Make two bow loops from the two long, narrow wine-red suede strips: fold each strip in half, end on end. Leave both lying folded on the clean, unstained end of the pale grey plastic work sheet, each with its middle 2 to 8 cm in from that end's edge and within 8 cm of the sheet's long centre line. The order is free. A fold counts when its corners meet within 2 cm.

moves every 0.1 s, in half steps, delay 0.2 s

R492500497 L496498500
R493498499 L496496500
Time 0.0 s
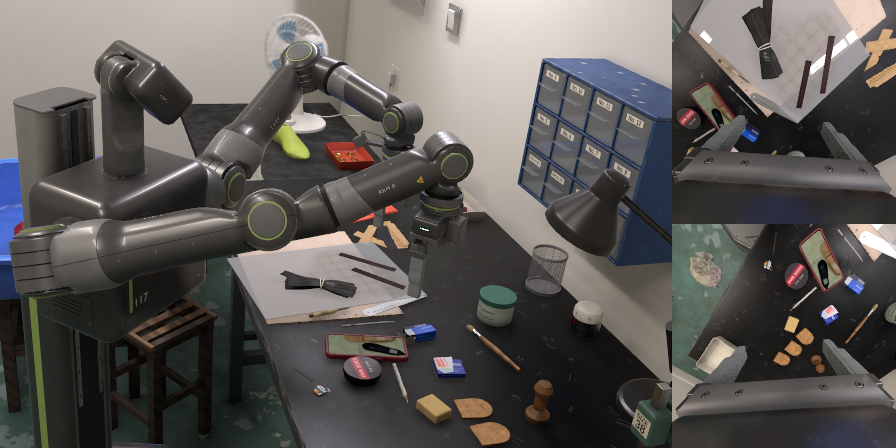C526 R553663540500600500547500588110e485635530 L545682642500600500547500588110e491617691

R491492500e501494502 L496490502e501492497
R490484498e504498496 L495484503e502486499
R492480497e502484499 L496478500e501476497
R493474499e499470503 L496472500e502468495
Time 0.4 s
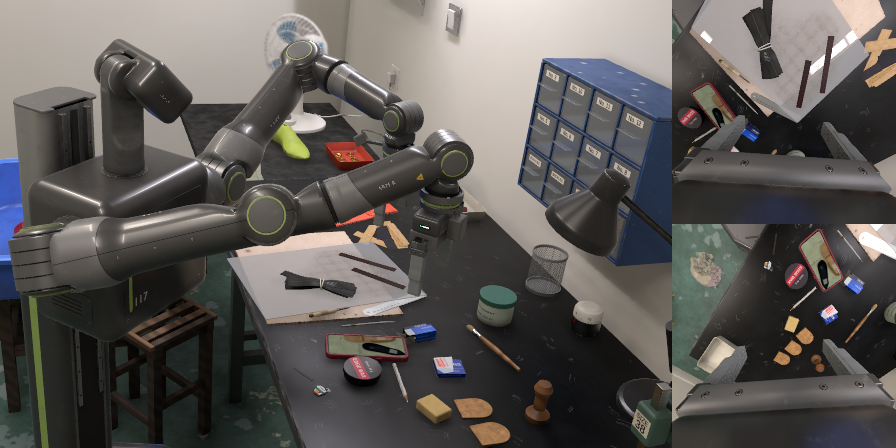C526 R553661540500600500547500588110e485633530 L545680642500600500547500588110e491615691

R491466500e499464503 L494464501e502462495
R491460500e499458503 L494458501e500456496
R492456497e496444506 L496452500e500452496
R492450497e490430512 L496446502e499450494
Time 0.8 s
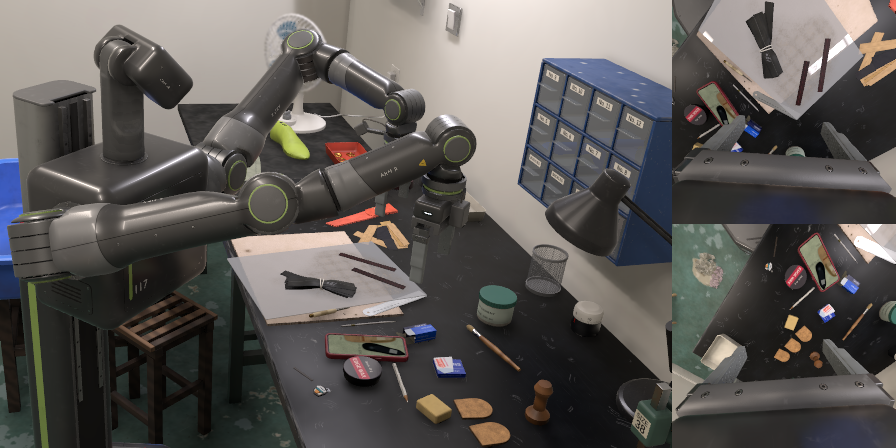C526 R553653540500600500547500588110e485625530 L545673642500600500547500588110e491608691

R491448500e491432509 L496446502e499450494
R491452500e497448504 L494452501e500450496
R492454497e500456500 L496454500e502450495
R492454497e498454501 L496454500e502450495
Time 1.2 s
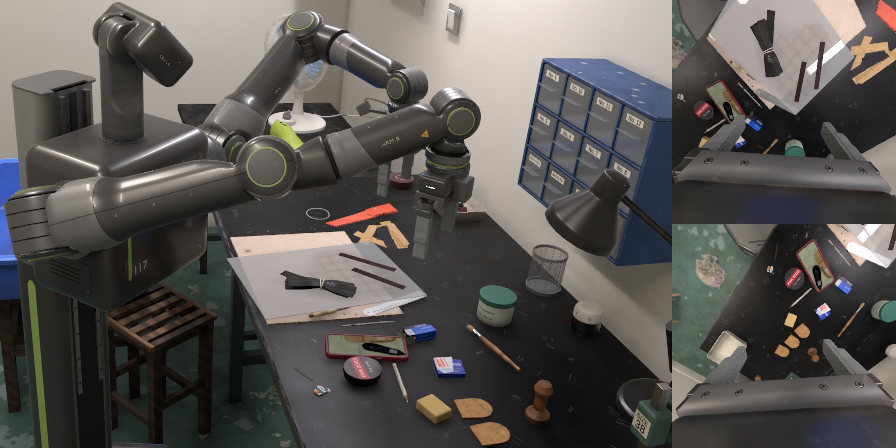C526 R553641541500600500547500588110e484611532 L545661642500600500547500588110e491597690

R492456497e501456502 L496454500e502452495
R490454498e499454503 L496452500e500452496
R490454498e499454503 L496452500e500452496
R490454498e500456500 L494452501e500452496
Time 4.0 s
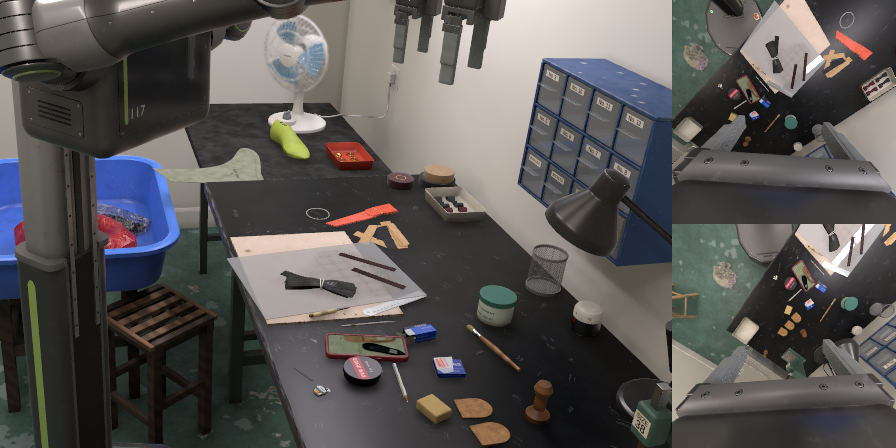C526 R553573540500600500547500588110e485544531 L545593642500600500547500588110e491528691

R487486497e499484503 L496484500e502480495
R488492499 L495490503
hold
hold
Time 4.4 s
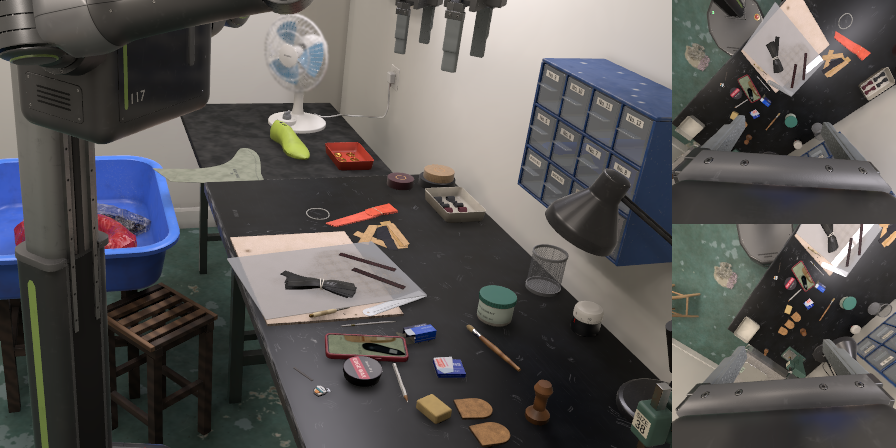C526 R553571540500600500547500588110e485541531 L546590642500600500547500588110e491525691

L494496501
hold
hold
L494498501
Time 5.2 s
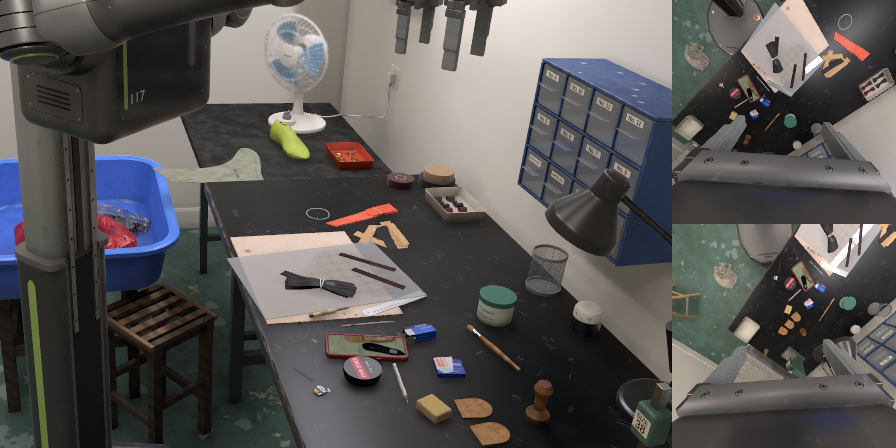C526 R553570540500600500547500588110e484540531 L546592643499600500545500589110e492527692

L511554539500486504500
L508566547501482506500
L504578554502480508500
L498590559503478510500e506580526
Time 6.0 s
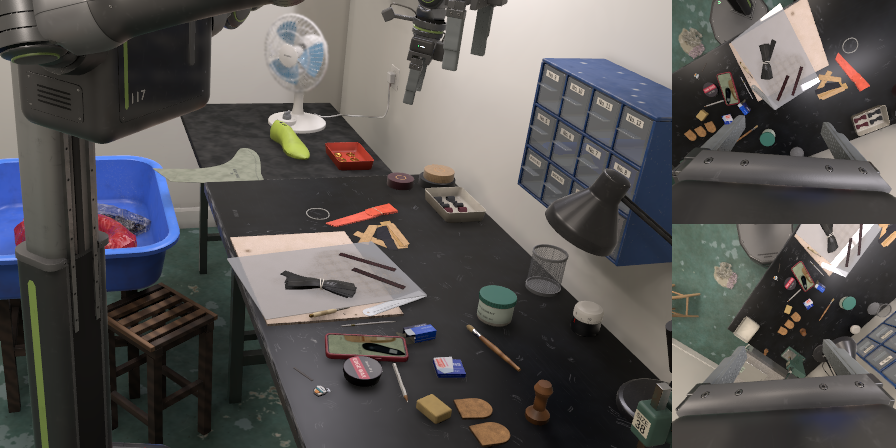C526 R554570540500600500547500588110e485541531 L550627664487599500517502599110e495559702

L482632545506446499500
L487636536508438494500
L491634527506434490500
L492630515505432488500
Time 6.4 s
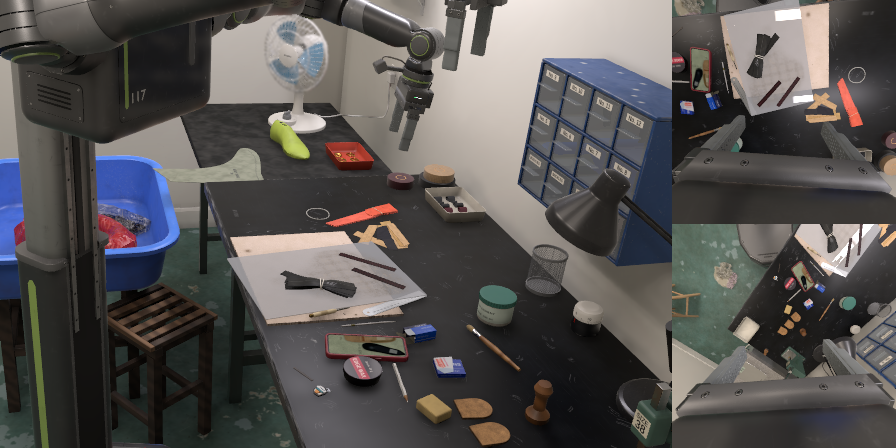C526 R554570541500600500547500588110e485541531 L547661675487599498471498596110e489586705

L489622510507434487500
L487614504506438490500
L480604501504444491500
L478590495504450491500
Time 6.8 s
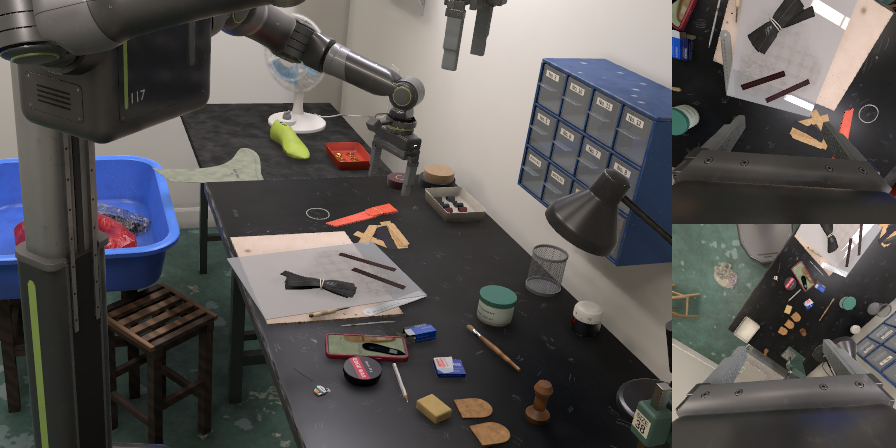C526 R553570540500600500547500588110e485541531 L545685678494600498433498574110e481609700

L477574494504460494500
L477560494503468496500
L481544494503476496500
L487526496503486496500
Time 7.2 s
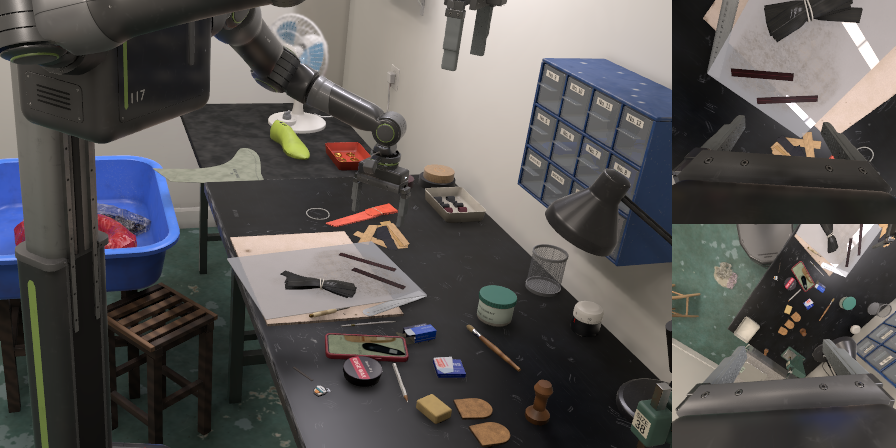C526 R553570540500600500547500588110e485541531 L541703677499600499413499549110e474622694

L492510497502494499500
L496500500500498500500
L497498499
hold
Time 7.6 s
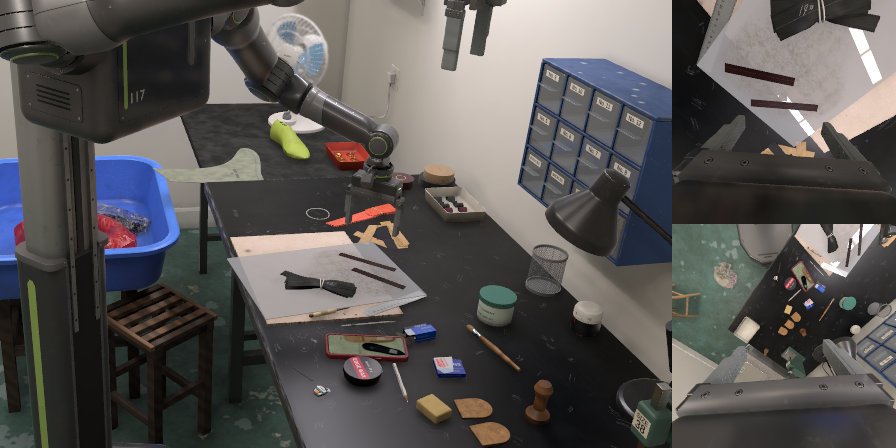C526 R553570540500600500547500588110e485541531 L539707676500600500409500542110e472625693

hold
hold
hold
L495494498
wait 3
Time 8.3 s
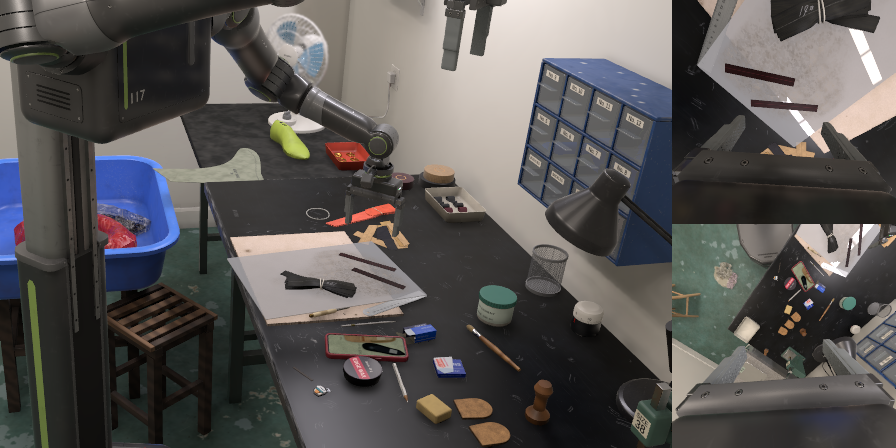C526 R553570540500600500547500588110e485541531 L539706676500600500409500542110e472625693

L497510499500500500460
L497524499500500500460
L496530497500500500460
L497528499
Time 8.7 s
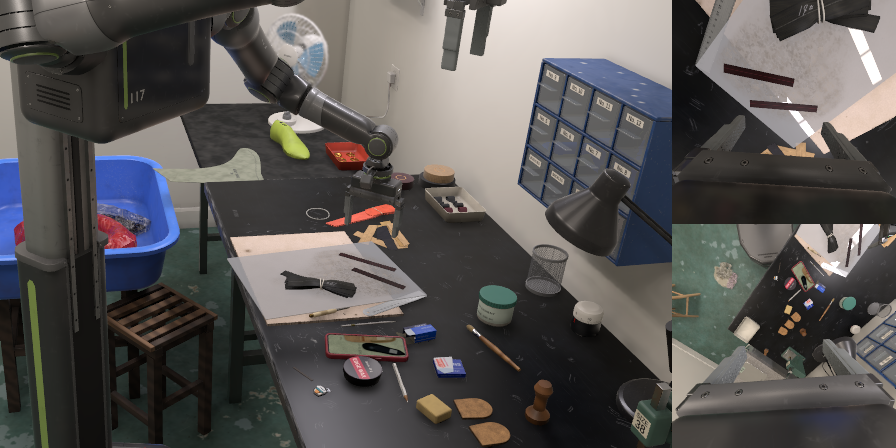C526 R553570540500600500547500588110e485541531 L539710676500600500409500542102e472627691

L497530499500500500460
L497530499502500499460
L496528497502500499460
L497528499499500498465
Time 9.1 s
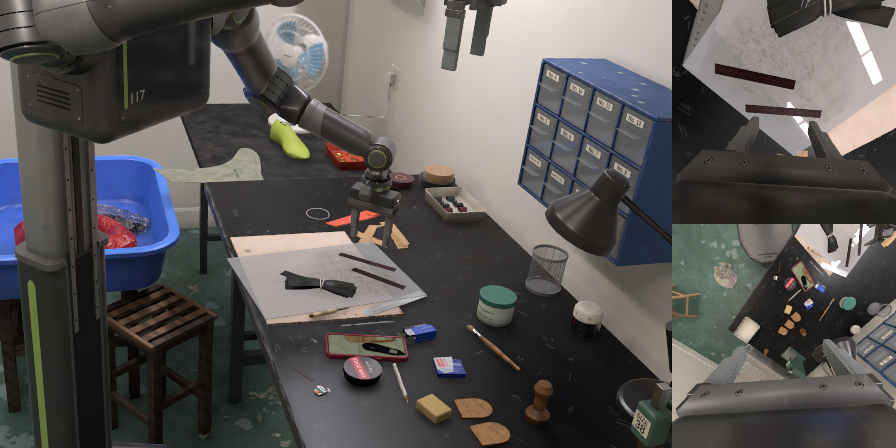C526 R553570540500600500547500588110e485541531 L539717676500600500409499542056e472631687

L497530499
L497528499
L497526499
L498524501
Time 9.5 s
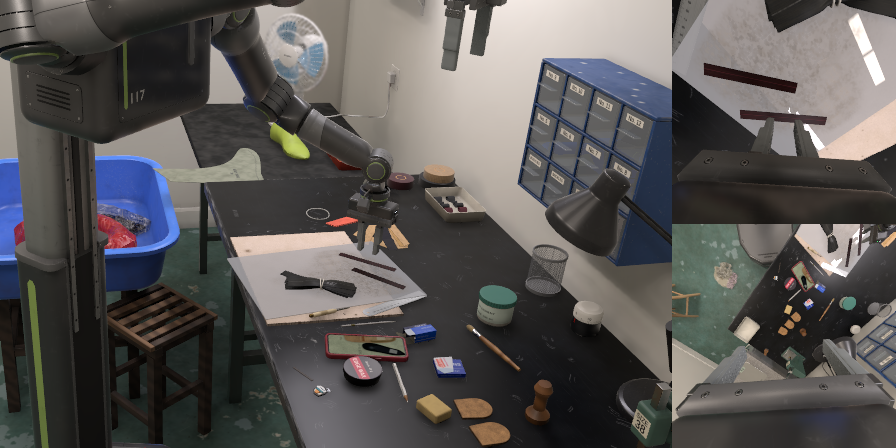C526 R553570540500600500547500588110e485541531 L539723676500600499409500542028e473634683

L498522501
L496518497
L496510497
hold
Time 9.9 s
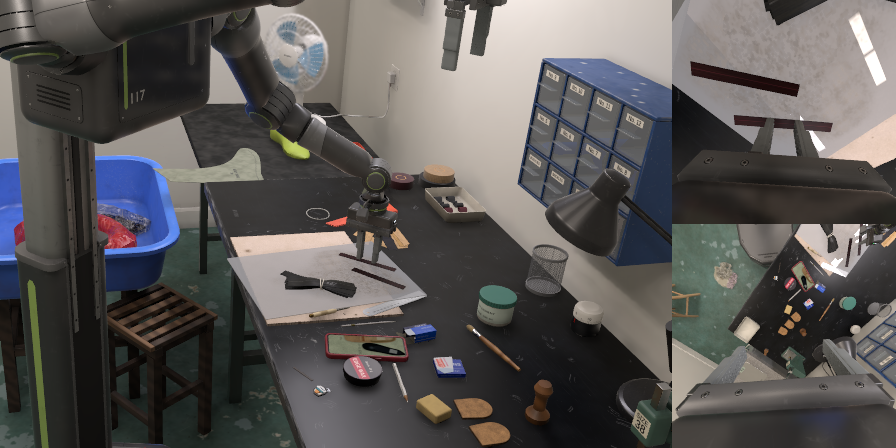C526 R553570540500600500547500588110e485541531 L539729676500600499409500542028e474637679

hold
hold
L497502499
L498506501
hold
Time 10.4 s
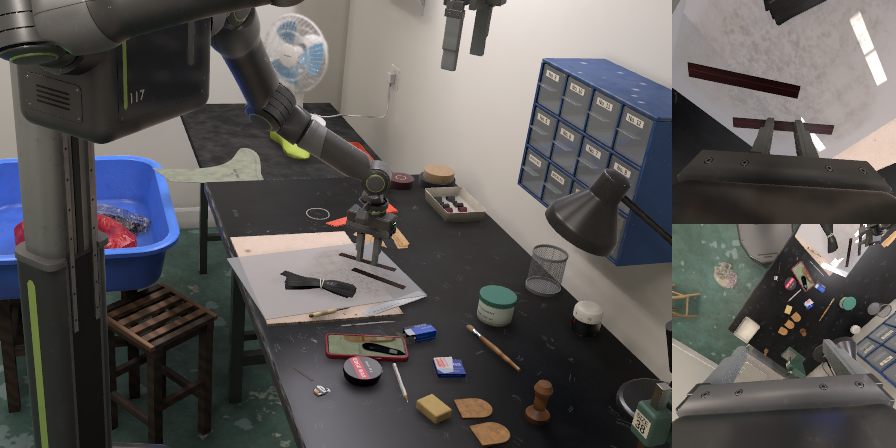C526 R553570540500600500547500588110e485541531 L539729676500600500409500542028e475637679

hold
hold
L497506499500500500490
L496506500500500500490
L496506500500500500490
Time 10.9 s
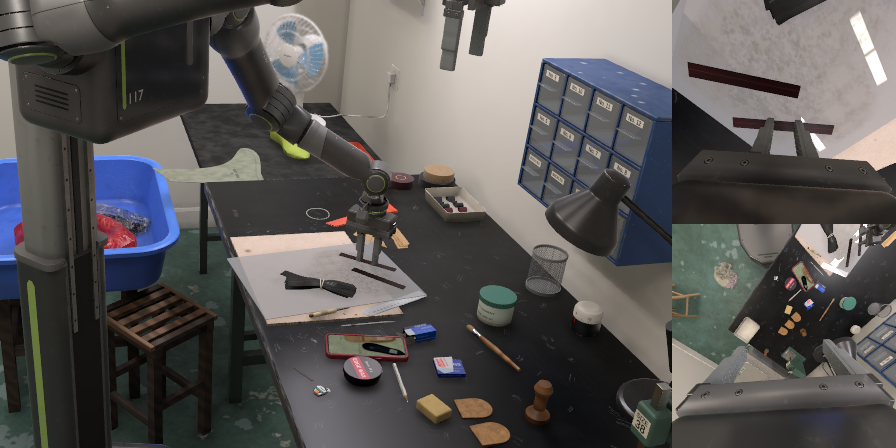C526 R553570540500600500547500588110e484541531 L539729676500600500409500543028e475637679

hold
L496506500500500500490
L496506500500500500491
L496506500500500500494
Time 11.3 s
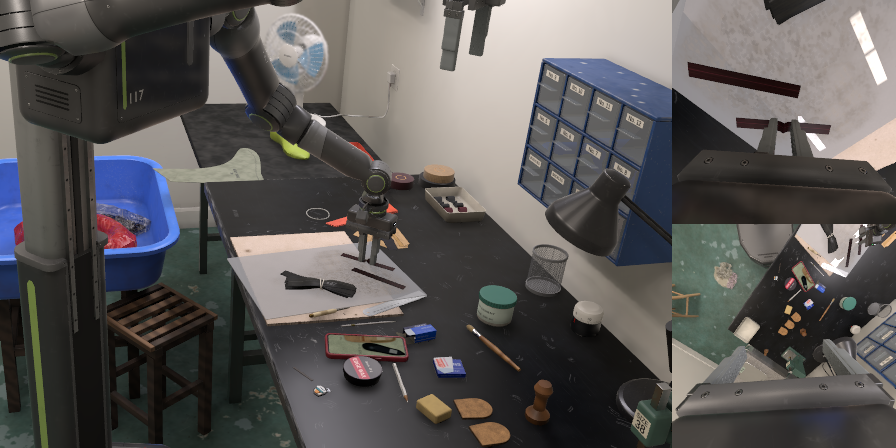C526 R553570540500600500547500588110e484540531 L539729676500600500410500543012e475637679

L496506500500500500495
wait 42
L496502500
L496478500
L496448500
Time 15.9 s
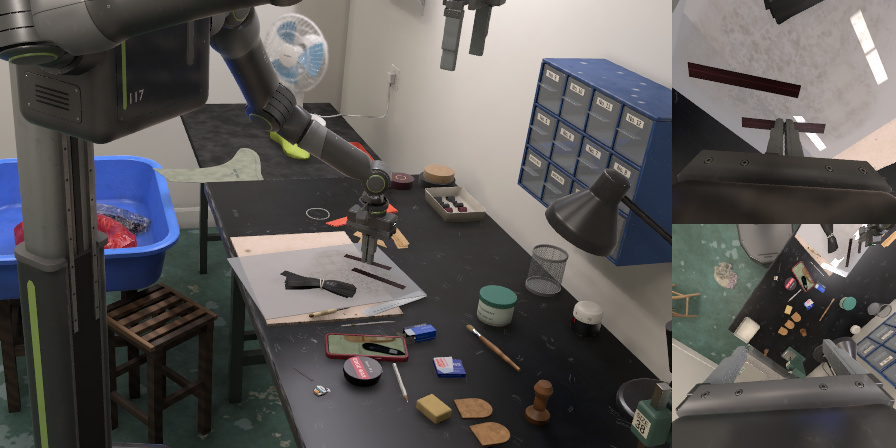C526 R553570540500600500547500588110e484540531 L539729676500600500410500543003e475637679

L497424499
L495414498
L496422497
L497438499
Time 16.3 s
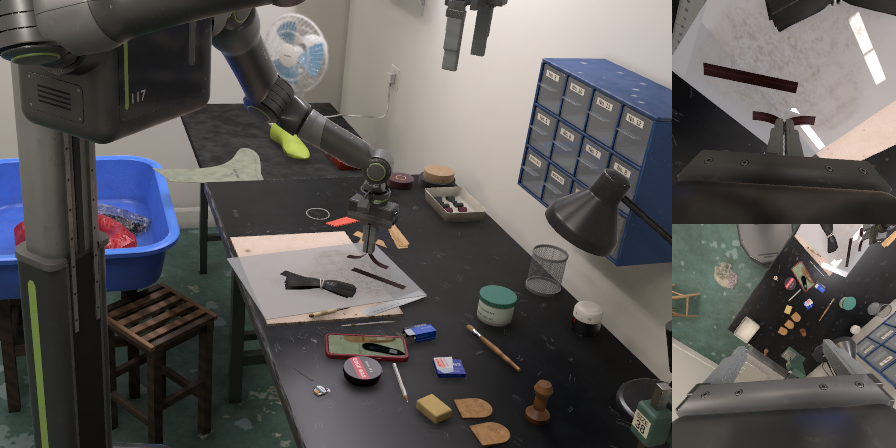C526 R554570541500600500547500588110e484540531 L539717676500600500410500543002e472630688

L497466499
hold
hold
L497498499
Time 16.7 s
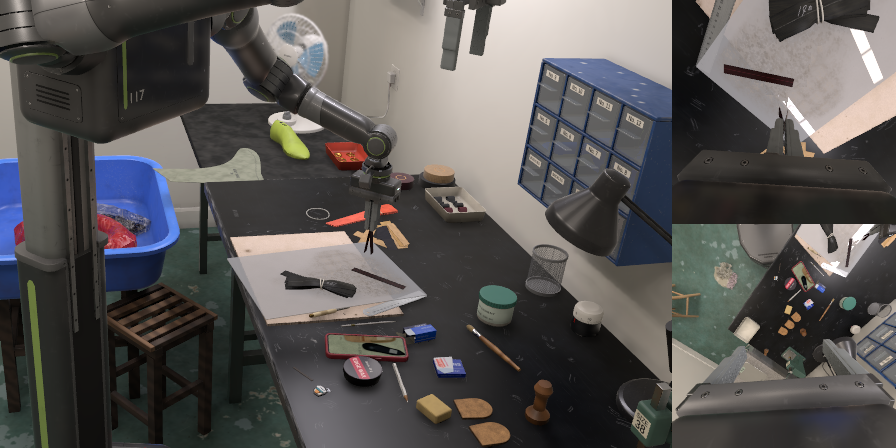C526 R553570540500600500547500588110e485541531 L538707676500600500410500543002e472625693

hold
hold
hold
hold
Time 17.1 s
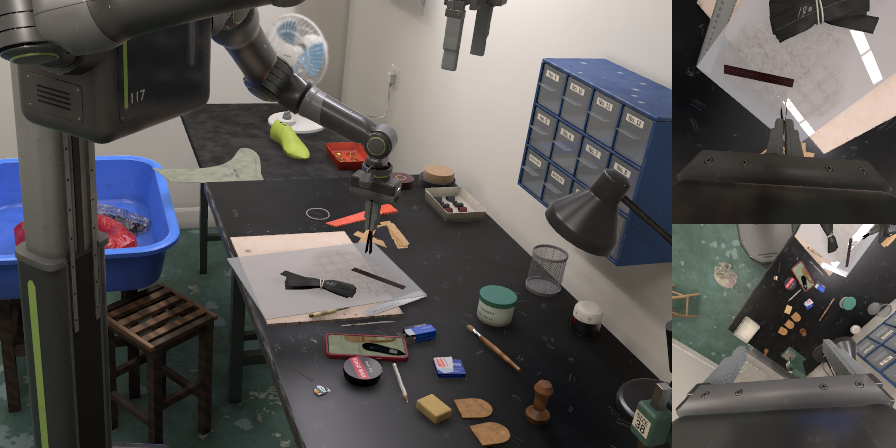C526 R553570540500600500547500588110e485541531 L538707676500600500410500543002e472625693

hold
hold
hold
hold
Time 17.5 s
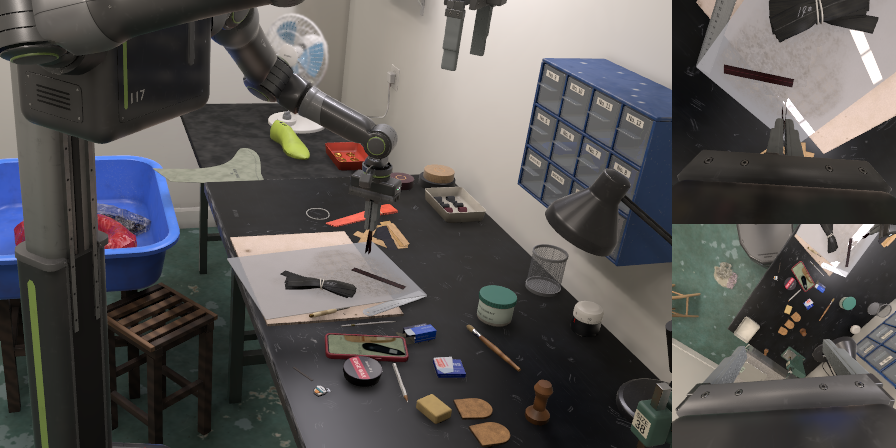C526 R553570540500600500547500588110e485541531 L538707676500600500410500543002e472625693

L494498496
L474498484503504501500
L446498469506512504500
L419496453510522506500
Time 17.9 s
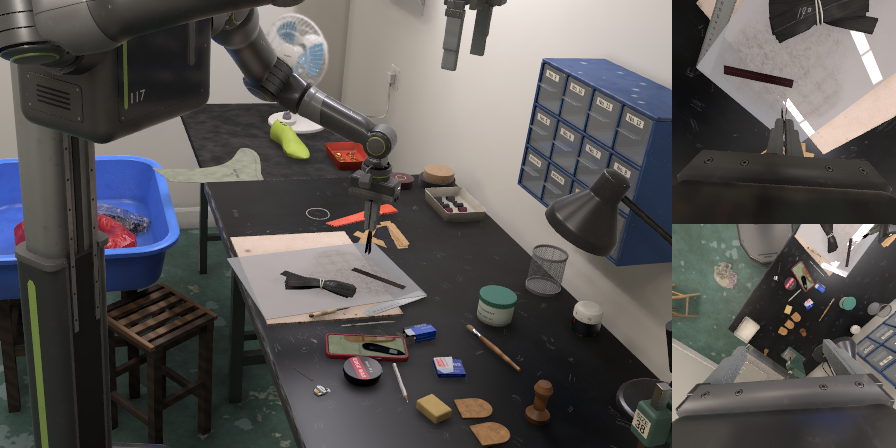C526 R553570540500600500547500588110e485541531 L536707675500600501410500544002e470625693

L399496445515530508500
L390498441516536510500
L390498441518540513500
L391500443517542516500
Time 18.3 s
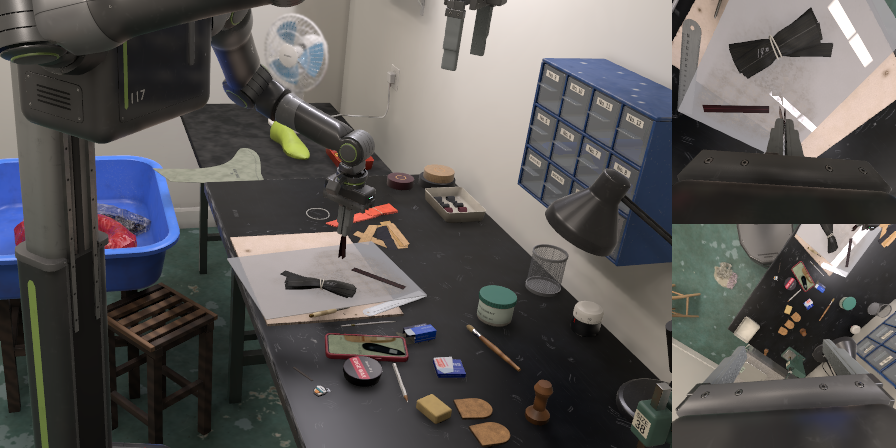C526 R553570540500600500547500588110e485541531 L516707664495599511422490561002e456632690

L391502443516542519500
L392506440516540519500
L397510437515534517500
L420518433512528514500
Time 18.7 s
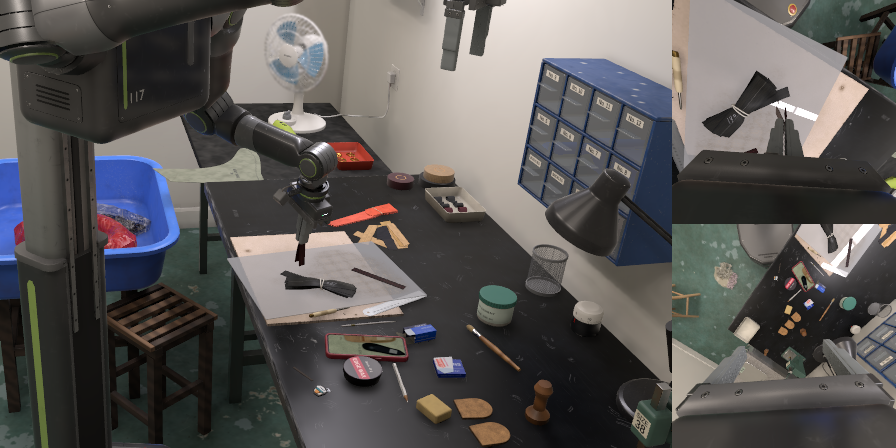C526 R553570540500600500547500588110e484541531 L493707651489596526447472580002e435645671

L449526434508520512500
L481530445506512508500
L505530457
L515532463
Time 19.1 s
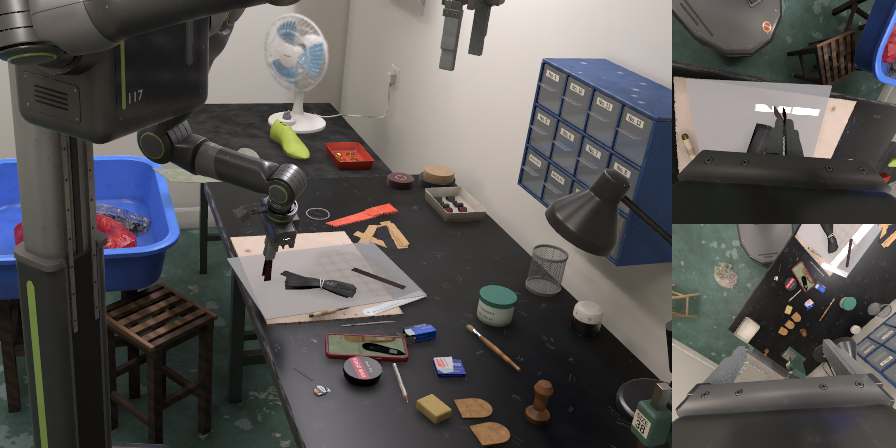C526 R553570540500600500547500588110e484540531 L481712637485593534463463585002e422651646

L515534463
L513532464
L511532463
L512530465
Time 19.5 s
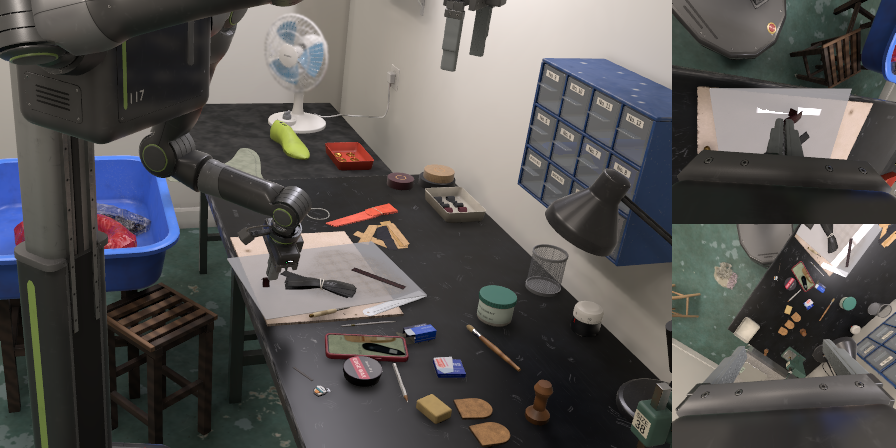C526 R553570541500600500547500588110e484540531 L485720629485593535463462585002e426654638

L512528470
L507516483
hold
hold
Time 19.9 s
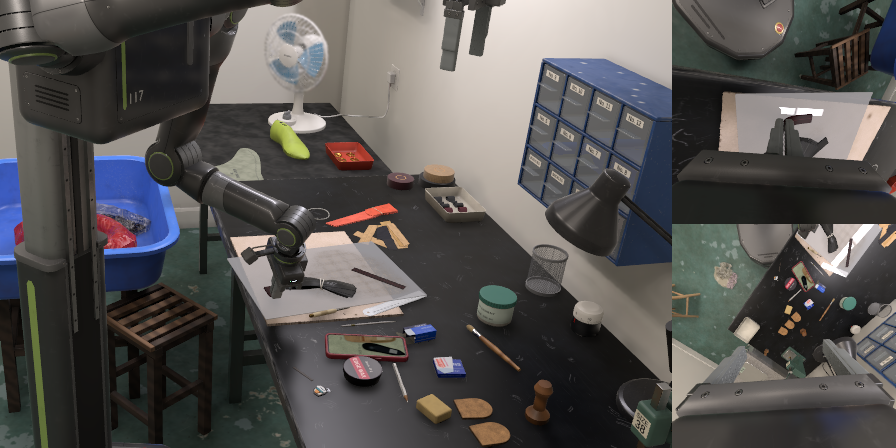C526 R553570540500600500547500588110e484541531 L487726623485592535463462585002e430655632

L496498500
hold
hold
L497500499
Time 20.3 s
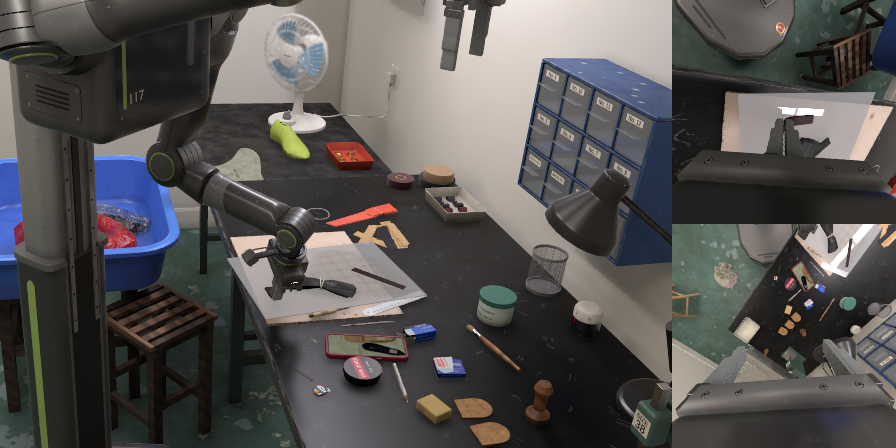C526 R553570540500600500547500588110e484541531 L487726623485593535463462585002e430655632

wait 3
L497500499500500500526
hold
L500498500
hold
hold
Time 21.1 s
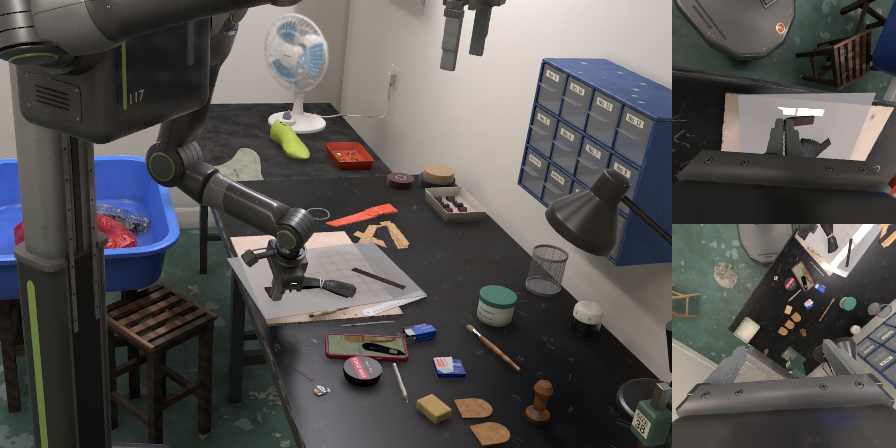C526 R553570540500600500547500588110e484540531 L487726623485593535463462585006e430655632

hold
L500490496
L503474487
L518458491498498496500
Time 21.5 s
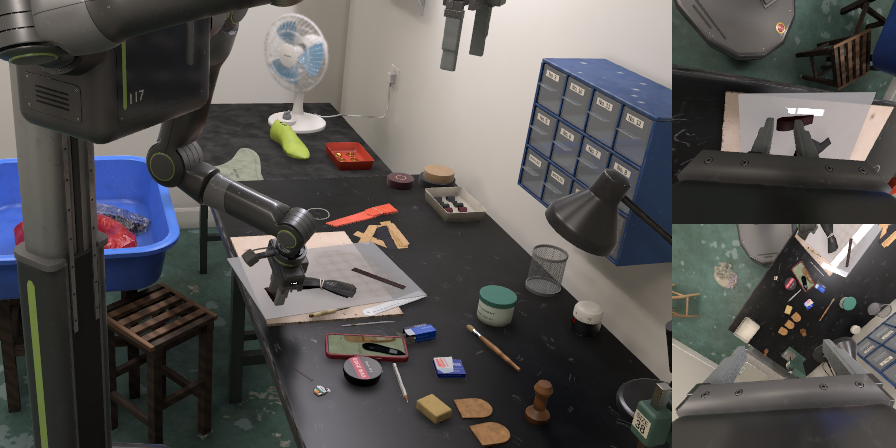C526 R553570540500600500547500588110e484540531 L487726623485593535463462585028e431655632

L539444507495492494500
L564444531491482491500
L586458551488474486500
L597474565485468483500
